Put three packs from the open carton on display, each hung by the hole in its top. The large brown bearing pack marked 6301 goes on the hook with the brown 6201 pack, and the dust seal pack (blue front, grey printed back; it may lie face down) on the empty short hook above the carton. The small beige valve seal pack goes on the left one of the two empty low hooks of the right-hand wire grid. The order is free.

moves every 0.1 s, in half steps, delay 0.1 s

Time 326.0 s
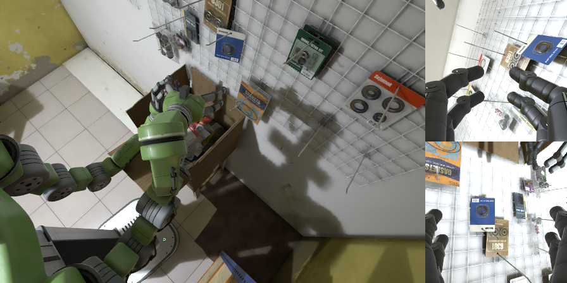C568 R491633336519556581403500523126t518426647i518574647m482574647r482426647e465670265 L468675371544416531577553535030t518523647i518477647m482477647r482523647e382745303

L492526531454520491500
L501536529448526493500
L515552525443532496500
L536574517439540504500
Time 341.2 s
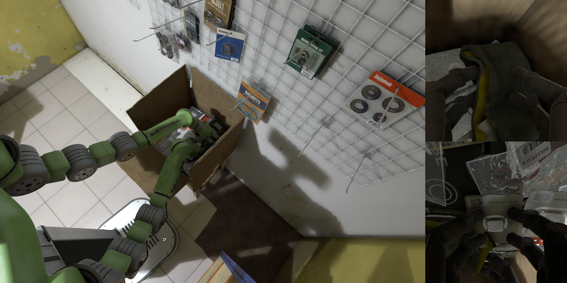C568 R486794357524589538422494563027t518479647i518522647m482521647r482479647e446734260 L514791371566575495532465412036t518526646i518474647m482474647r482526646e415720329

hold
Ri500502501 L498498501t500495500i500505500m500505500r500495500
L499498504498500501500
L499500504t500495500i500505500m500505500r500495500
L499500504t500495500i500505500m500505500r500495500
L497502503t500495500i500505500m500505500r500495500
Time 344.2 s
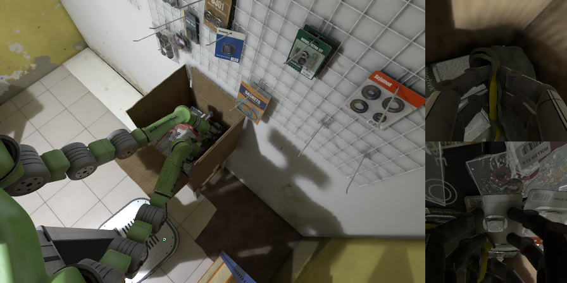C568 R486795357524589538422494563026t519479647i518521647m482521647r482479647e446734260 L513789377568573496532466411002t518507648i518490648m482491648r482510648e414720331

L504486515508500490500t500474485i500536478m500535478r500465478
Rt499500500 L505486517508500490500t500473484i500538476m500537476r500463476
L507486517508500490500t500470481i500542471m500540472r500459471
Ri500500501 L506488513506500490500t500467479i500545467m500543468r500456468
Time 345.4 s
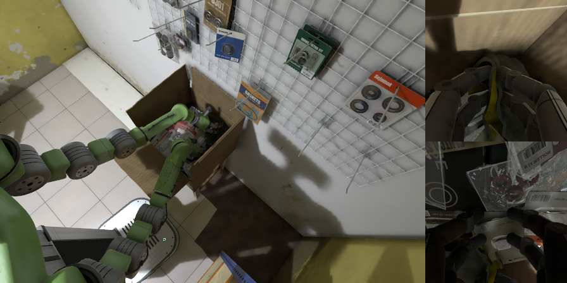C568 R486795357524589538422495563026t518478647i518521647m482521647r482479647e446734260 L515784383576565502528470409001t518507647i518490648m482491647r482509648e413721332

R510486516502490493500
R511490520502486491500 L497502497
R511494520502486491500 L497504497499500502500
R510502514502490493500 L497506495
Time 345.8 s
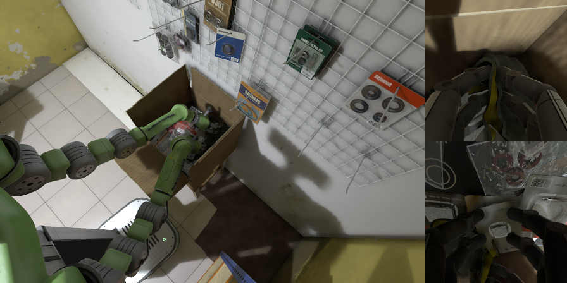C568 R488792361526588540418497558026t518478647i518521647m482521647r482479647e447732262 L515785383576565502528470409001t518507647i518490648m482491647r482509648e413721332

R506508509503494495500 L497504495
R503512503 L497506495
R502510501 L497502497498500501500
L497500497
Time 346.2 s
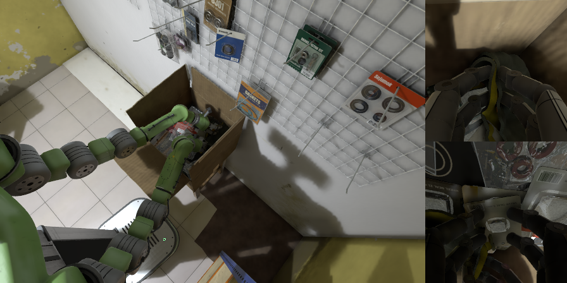C568 R490793364527586543415500553026t518478647i518520646m482521647r482479647e448731264 L515786383575566501528469409001t518507647i518490648m482491647r482509648e413720332

hold
R499506496i500502501
Rt501501500
Ri500502502
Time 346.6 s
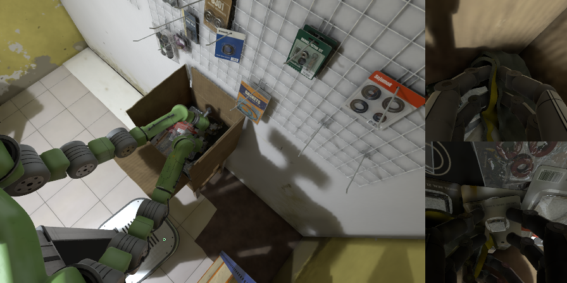C568 R490793364527586543415500553025t518479646i518520646m482521647r482479647e448731264 L514787382575566501529469409001t518507647i518490648m482491647r482509648e413720333

R498506494500506500500 L498500499
R497508490500510500500i500503502 L496500501
R497508488500514500500 L494500502
R495510489498516501500 L494500502502502501500
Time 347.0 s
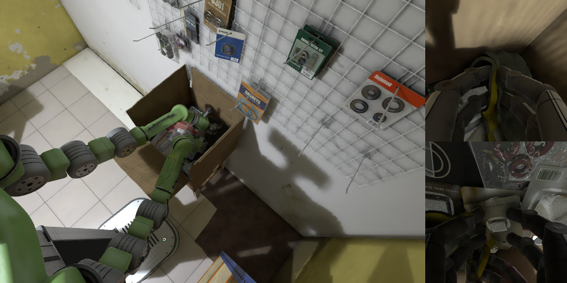C568 R490793363528586542418499557024t519480646i518520646m482521647r482479647e447731264 L514787383575566501529469409001t518507647i518490648m482491647r482509648e413720333

R495510489498516499500t499499500 L494502502
R494510487498516499500i500504502 L497502503
R494510487500516500500 L497500503
R497510488500514500500i500505502 L496498501
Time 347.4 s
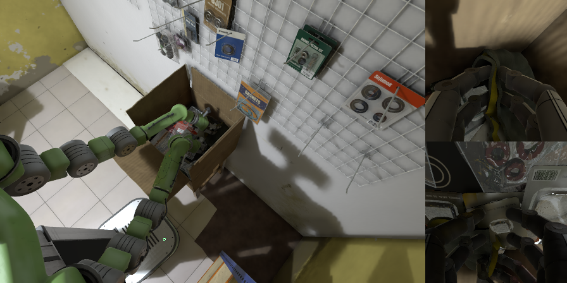C568 R489793362533586538425500566025t518479646i518520646m482521647r482479647e446731264 L513788384575567501528469409001t518507647i518490648m482491647r482509648e413719334

R497512488498514501500 L494502500
R497512488498514499500 L494502502
R496512491
Ri500505502
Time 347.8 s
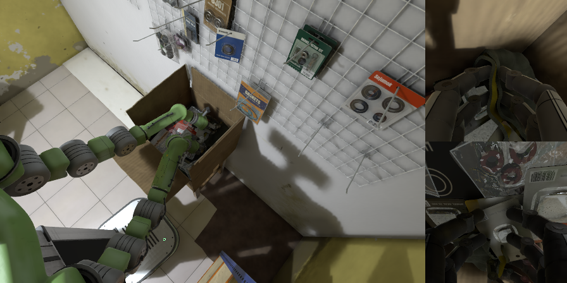C568 R489794360537586535432499573026t518479646i518520646m482521647r482479647e445731265 L513788384575567501528470409001t518507647i518490648m482491647r482509648e413719334

hold
hold
hold
Ri500502500
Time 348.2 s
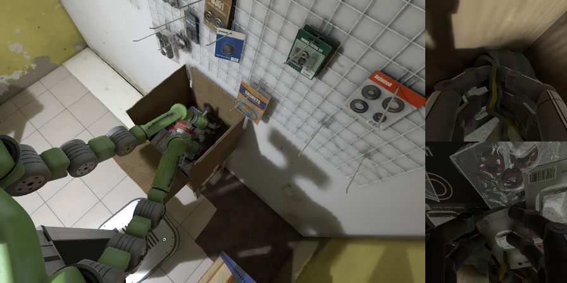C568 R489795360537586535432500573028t518479646i518523648m482521647r482479647e445732265 L513788385575567501528469409001t518507647i518490648m482491647r482509648e413719334

hold
Ri500501500
Ri500500499
hold
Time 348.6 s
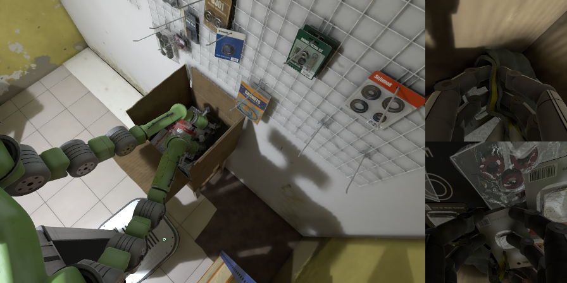C568 R488795360537586534432500573029t518479646i518523647m482521647r482479647e445732265 L513788384575567501528469409001t518507647i518490648m482491647r482509648e413719334

Ri500499500
hold
Ri500499500
Ri500499500
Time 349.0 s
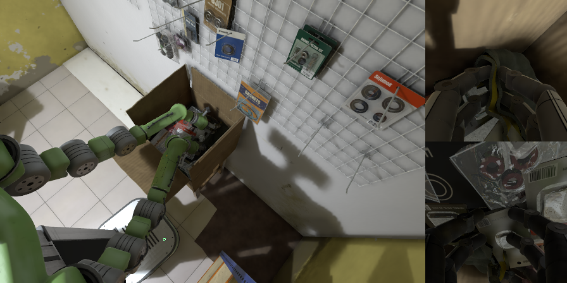C568 R488795360537586534432500573028t518479646i518522647m482521647r482479647e444732265 L513788384575567501528469409001t518507647i518490648m482491647r482509648e413719334

Ri500499500
Ri500499500
hold
hold
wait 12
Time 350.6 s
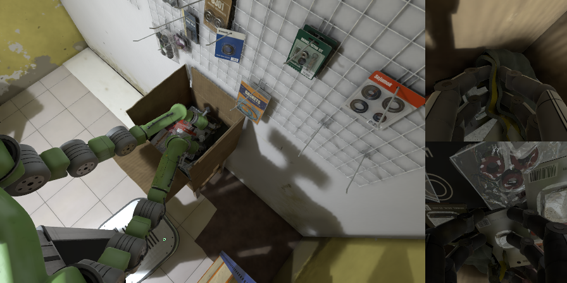C568 R489795360537586534432500573026t518479646i518521647m482521647r482479647e444732265 L513788385575567501528469409001t518507647i518490648m482491647r482509648e413719334

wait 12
Ri500499500
L499494496
L501486496496502501500
L503478495494502502500
L505472497495502503500
Ri500501500 L506476492493504504500m500545466
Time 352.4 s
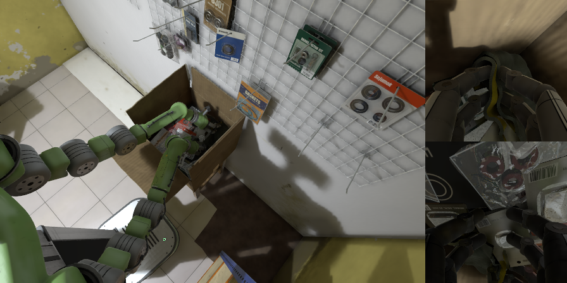C568 R489795360537586534432500573025t518479646i518520646m482521647r482479647e445732265 L513786384574567499528467410001t518507647i518490648m482491647r482509648e413718335

L508476490491504504500
L509478487491504504500
L511478487491504506500
L509480487491504506500
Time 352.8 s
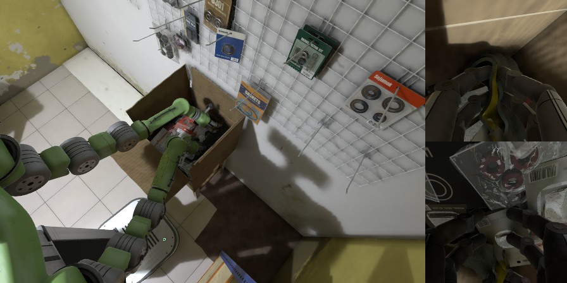C568 R489795360537586534432500573026t518479646i518520646m482521647r482479647e444732265 L515782383572569493527463411001t518507647i518490648m482491647r482509648e416713337

L509480487491502506500
L505484488493502504500
hold
hold
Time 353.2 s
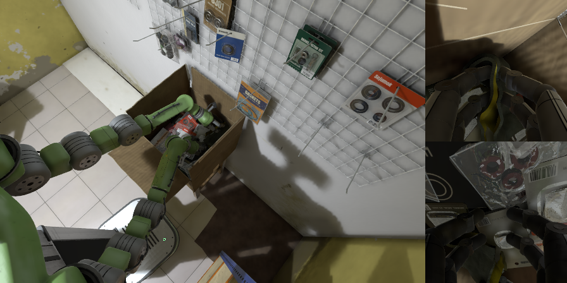C568 R489795360537586534432500573026t518479646i518521646m482520646r482479647e444732265 L517779381569572487526459413001t518507647i518490648m482491647r482509648e421705340

hold
hold
R496486493501496502500t500498500i500503500m500504500r500497500
R493476489499492502500t500492500i500508500m500511500r500492500
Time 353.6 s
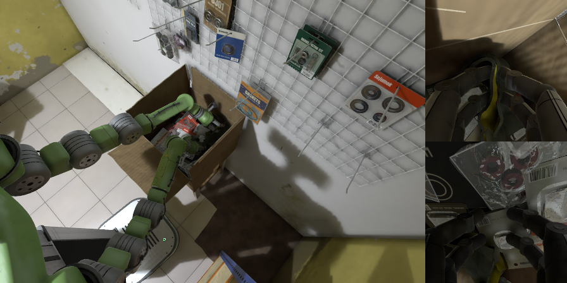C568 R488795360537586534432500573026t518479646i518521646m482520646r482479647e444732264 L517779381569572486526458413001t518507647i518490648m482491647r482509648e421704341

R496476491498482501500t500487500i500513500m500515500r500487500
R501482496498472501500t500486500i500514500m500514500r500486500
R503484497499468502500
R504484499499468502500m500504500
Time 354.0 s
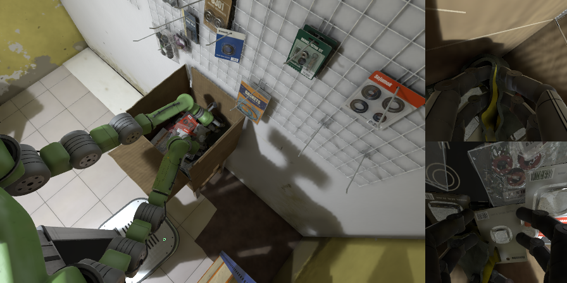C568 R488791359530587539421500561054t518464647i518534647m482535647r482466647e445733261 L517779381569572486526458413001t518507647i518490648m482491647r482509648e421704341

R503486497497468503500
R501488498497472503500
R501490498498484501500 L497496495
hold
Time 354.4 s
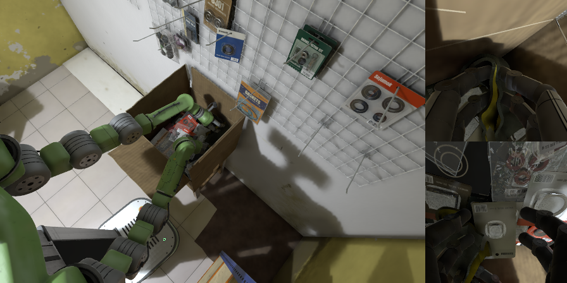C568 R488788359520588542410500543059t518462647i518537646m482538647r482462647e448733260 L517779381569572486526458413001t518507647i518490648m482491647r482509648e421704341

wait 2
Rt500498501i500502501m500502501r500498501
Rt500489502i500511502m500511502r500489502
Rt500479503i500524502m500523502r500477502
Rt500474501i500530500m500530500r500470500
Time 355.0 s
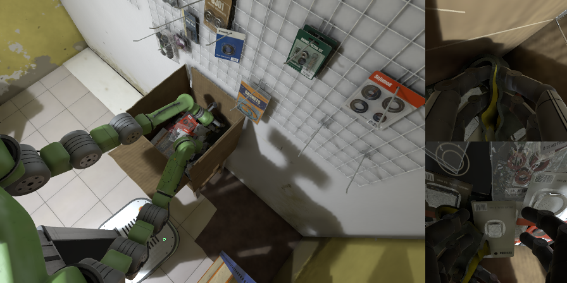C568 R488788359520589542410500543067t518458648i518541648m482541648r482459648e448733260 L517779381569572486526458413001t518507647i518490648m482491647r482509648e421704341

Rt500478499i500525498m500525498r500475498
Rt500485497
Rt500491497r500494498
Rm500502499
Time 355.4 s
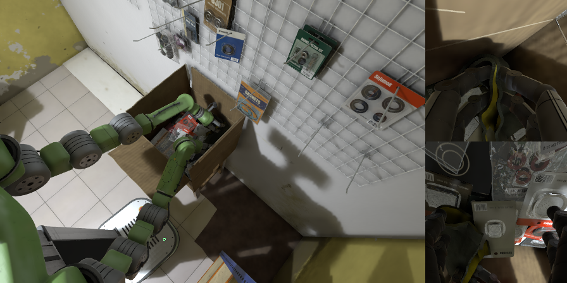C568 R488788359520589542410500543126t518429648i518572647m482572647r482428648e448733260 L517779381569572486526458413001t518507647i518490648m482491647r482509648e421704341

Rt500500499
Rt500511501i500495500m500495500r500505500
R499498498502498499500t500514501i500489500m500489500r500511500
Rt500512500i500489500m500489500r500511500
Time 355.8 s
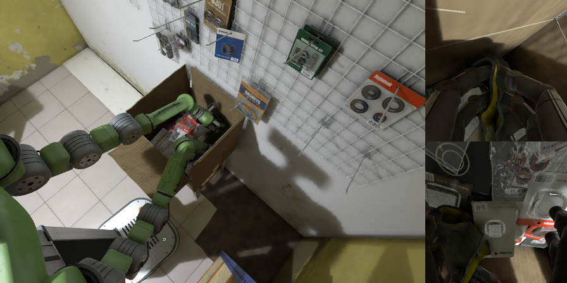C568 R488788359520589542410500543126t518429647i518572647m482572647r482427647e448733260 L517779381569572486526458413001t518507647i518490648m482491647r482509648e421704341

R499500498t500507499i500490499m500490499r500510499
Rt500505499i500490499m500489499r500511499
Rt500504500i500490500m500489500r500511500
R500498500t500505500i500488500m500488500r500512500
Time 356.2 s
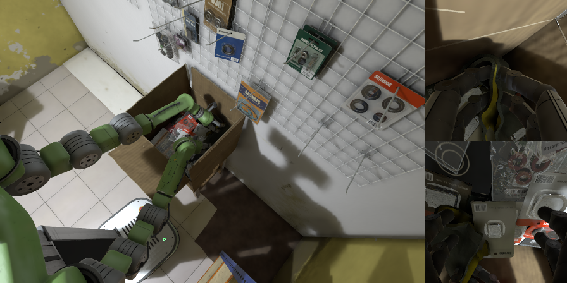C568 R488788359520588543409500542099t518442646i518557647m482557647r482443647e448733260 L517779381569572486526458413001t518507647i518490648m482491647r482509648e421704341

R500500500t500506500i500488497m500487496r500513496
Rt500508500i500489494m500488493r500512493
Rt500508500i500488487m500488486r500512487
Rt500509498i500488487m500488488r500512488
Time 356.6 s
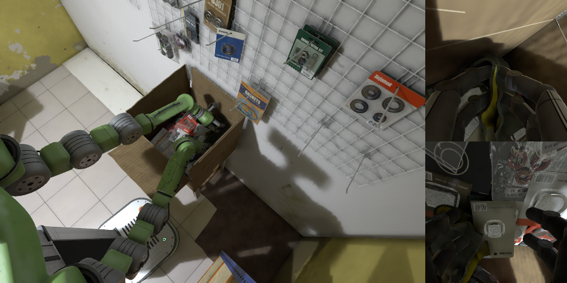C568 R488788360520588543409500542076t518450647i518542644m482541643r482459643e448733260 L517779381569572486526458413001t518507647i518490648m482491647r482509648e421704341

R499500498t500509494i500489491m500490492r500511492
Rt500509490i500497496m500497497r500503496
Rt500511487i500498499m500497499r500502499
R499500498t500511490i500497499r500502499
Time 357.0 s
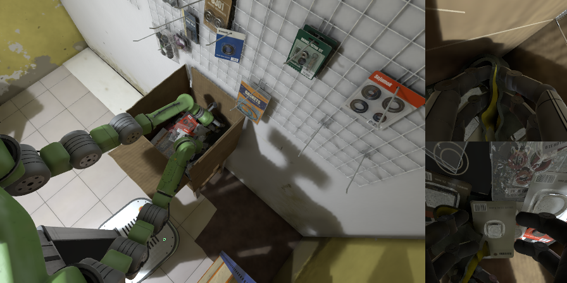C568 R488789360520588543409500542051t518462641i518529631m482529631r482472631e448733260 L517779381569572486526458413001t518507647i518490648m482491647r482509648e421704341

Rt500507496i500499500r500501500
Rt500500504i500491497m500491497r500509497
R499500498t500494503i500499500m500499500r500501500
Rt500500497
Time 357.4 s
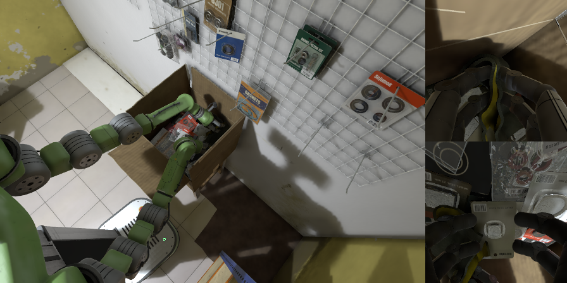C568 R488789360520588543409500542039t518471633i518526630m482525630r482474630e448733260 L517779381569572486526458413001t518507647i518490648m482491647r482509648e421704341

hold
Rt500504497
R499500498t500503499
hold
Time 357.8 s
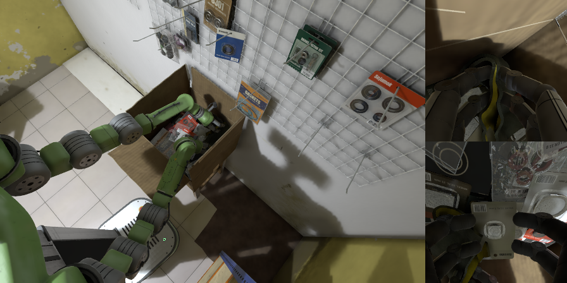C568 R488789360520588543409500542039t518471631i518526631m482526631r482474630e448733260 L517779381569572486526458413001t518507647i518490648m482491647r482509648e421704341

hold
hold
R500500500
hold
hold
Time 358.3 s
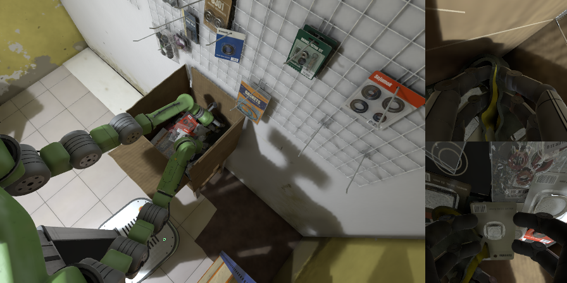C568 R488790360520588543409500542037t518473630i518526631m482526631r482474630e448732261 L517779381569572486526458413001t518507647i518490648m482491647r482509648e421704341

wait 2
R502512499
R502526499501498502500
R504532501501498504500
R505530503503498503500
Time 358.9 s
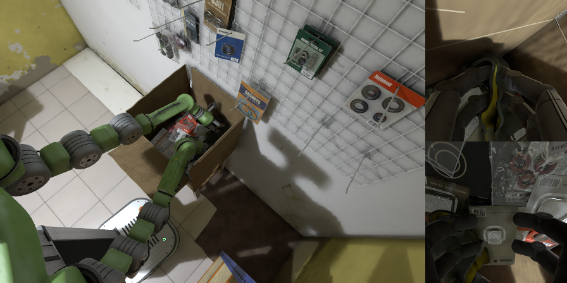C568 R489793360519588543409499542037t518473630i518526631m482526631r482474630e449732261 L517779381569572486526458413001t518507647i518490648m482491647r482509648e421704341

R506520507
R507510511
R506502515
R506500513
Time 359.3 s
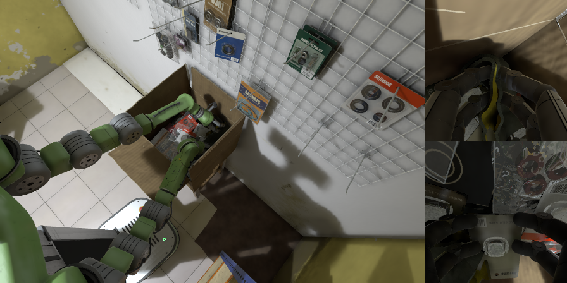C568 R490797362517588544409498541037t518473630i518526631m482526631r482474630e450731264 L517779381569572486526458413001t518507647i518490648m482491647r482509648e421704341

R506496513
R505496511
hold
R500496500
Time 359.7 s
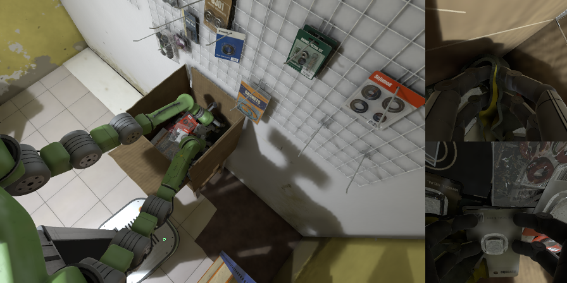C568 R492798366517588544409498541037t518473630i518526631m482526631r482474630e452728267 L517779381569572486526458413001t518507647i518490648m482491647r482509648e421704341

hold
hold
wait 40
R500500500
R501502502t500503500i500498500m500498500r500502500
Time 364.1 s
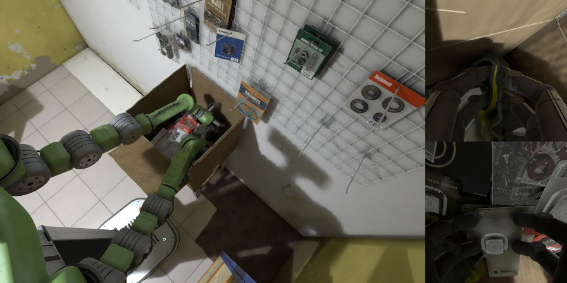C568 R492797366517588544409498541037t518473630i518526631m482526631r482474630e452728268 L517779381569572486526458413001t518507647i518490648m482491647r482509648e421704341

R501502502t500502500i500496499m500496499r500503499
R501502502t500505498i500492497m500492497r500508497
Rt500507497i500488495m500488495r500512495
Rt500507498i500490496m500490496
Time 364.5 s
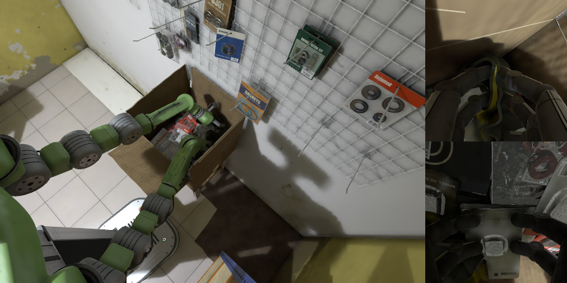C568 R492798367517588544409498541030t518476630i518522629m482522630r482477629e452727269 L517779381569572486526458413001t518507647i518490648m482491647r482509648e421704341

Rt500497502i500505503m500505503r500495503
Rt500499503i500501505m500503503r500497503
Rt500502502i500499503m500503502
Rt500505501i500496501
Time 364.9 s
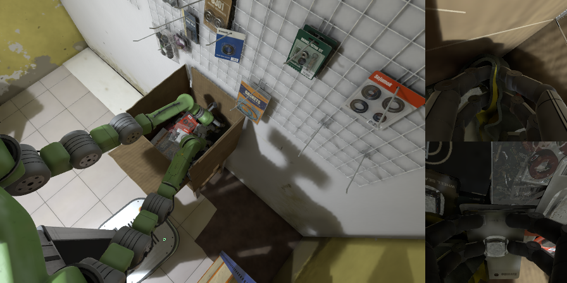C568 R492798367517588544409498541024t518479630i518519630m482521630r482478630e453727269 L517779381569572486526458413001t518507647i518490648m482491647r482509648e421704341

Rt500502500i500499500m500499500
Rt500502499i500496498m500494498r500506498
Rt500505497i500492495m500489495r500511495
Rt500507496i500489494m500487494r500513494
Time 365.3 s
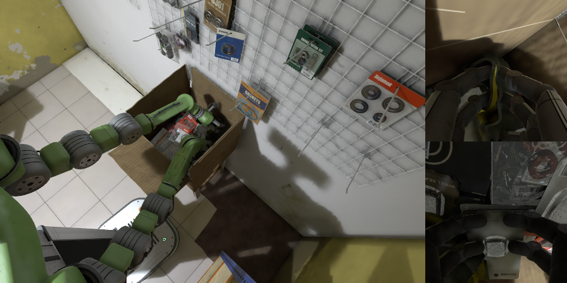C568 R492798367517588544409498541016t518483630i518515630m482520630r482479630e453727269 L517779381569572486526458413001t518507647i518490648m482491647r482509648e421704341

Rt500505498i500493497m500490496r500510496
Rt500503499i500495499m500488495r500512495
Rt500502500i500497500m500487495r500513495
Rt500503500i500497500m500486494r500514495
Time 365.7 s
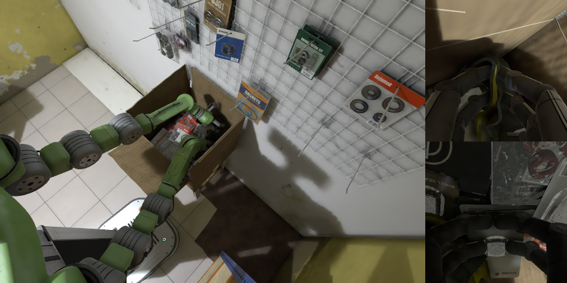C568 R492798367517588544409498541000t518490627i518505625m482519630r482480630e453727269 L517779381569572486526458413001t518507647i518490648m482491647r482509648e421704341

Rt500495503i500510505m500496500r500505500
R499498498t500495503m500495500r500506500
Rm500494500r500507500
Rr500508499
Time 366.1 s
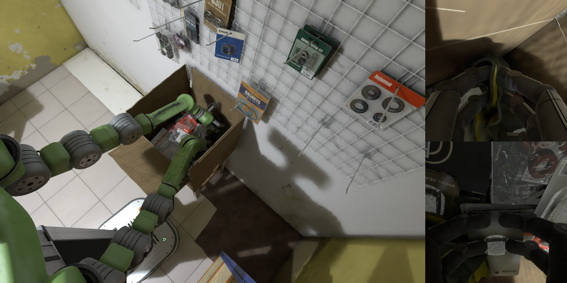C568 R492798367517588544409498541010t518486630i518512630m482519632r482481632e453727269 L517779381569572486526458413001t518507647i518490648m482491647r482509648e421704341

Rm500493498
Rm500492497r500509497
Rm500491497
R498498494m500490496r500510496 L495498497
R497494490r500511495 L490502503503500497500
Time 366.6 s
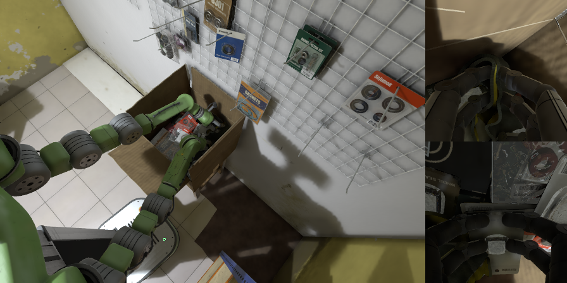C568 R492798367517588544409498541012t518486630i518514630m482519633r482481633e453727269 L517779381569572486526458413001t518507647i518490648m482491647r482509648e421704341

R497488488m500489494 L485506506505498497500
R496484486500502500500m500488494r500512494 L483510507505498497500
R495488483500504500500m500487493r500513494 L485506506507498494500
R497492480500506500500 L485508506507498494500
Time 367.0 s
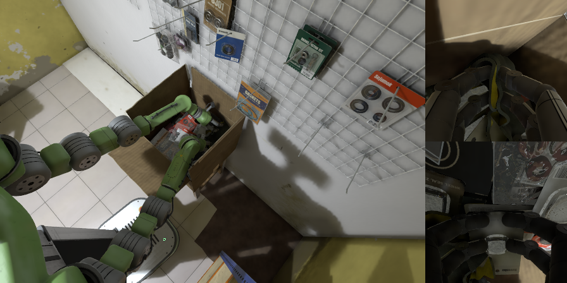C568 R492796365518588544409498542013t518486630i518514630m482519633r482482633e452729266 L515781383570570489526461412001t518507647i518490648m482491647r482509648e419708340

R497494480502508499500m500486492r500514493 L485510506507498496500
R496498478500508500500r500515492 L488508509507498496500
R495498481500506500500m500485491 L487508507505498497500
R493498481m500484491r500516491
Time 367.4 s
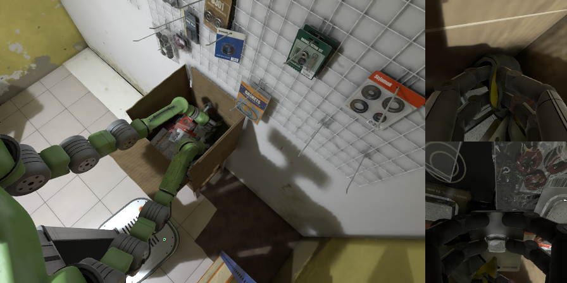C568 R491795361520588543411497546012t518486630i518514630m482519633r482482633e450732262 L513783386573568494526464411001t518507647i518490648m482491647r482509648e416713338

R492500479m500484490r500516490
R493498481m500483489r500517489
R492498486m500495497r500504497
Rm500506504r500494504
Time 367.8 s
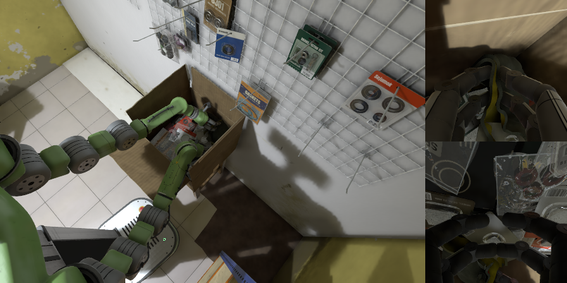C568 R489795357520588543412498547013t518486630i518514630m482507625r482494625e448734259 L513783386573568495526464410001t518507647i518490648m482491647r482509648e415714338

R499498496m500507505r500493505
Rm500506504r500494504
hold
Rm500502501
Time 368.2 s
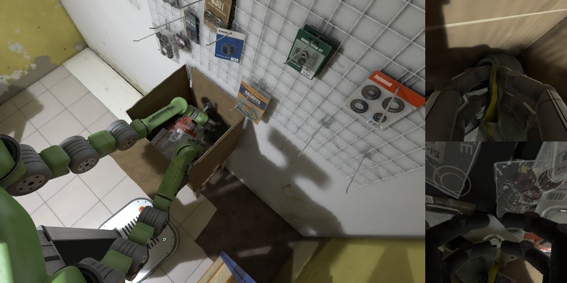C568 R489795357520588543412497547012t518486630i518514630m482513630r482487630e448735258 L513783386573568495526464410001t518507647i518490648m482491647r482509648e415714338

Rr500499500
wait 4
R498482494507504494500t500498500i500502500m500502500r500498500
R496466493514506490500t500497500i500503500m500503500r500497500
R496458491517508487500t500492500i500508500m500508500r500492500 L497494495
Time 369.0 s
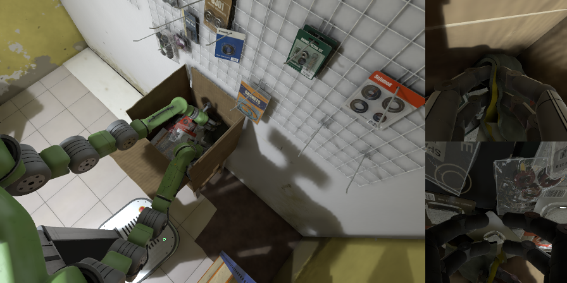C568 R489793356523586545412498548014t518485630i518515630m482515631r482485631e447736257 L513784386573568494526464410001t518507647i518490648m482491647r482509648e415714338

R497454488519510487500t500498500i500502500m500502500r500498500
R497454488519510487500t500495500i500506500m500506500r500494500
R497460490517508487500t500491500i500510500m500510500r500490500
R498476494t500486503i500515504m500515504r500485504
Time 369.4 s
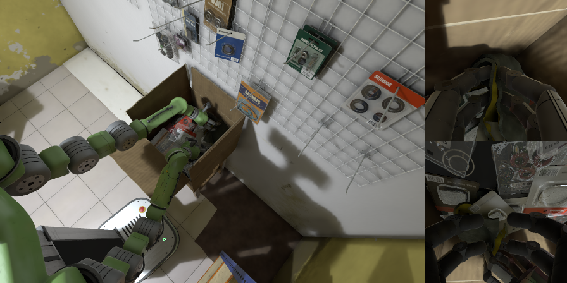C568 R489784355534577554416499554026t518479630i518521630m482521631r482479631e442740248 L512783386573568494526464410001t518507647i518490648m482491647r482509648e415714338

Rt500486508i500515508m500515508r500485508
hold
hold
R498498499
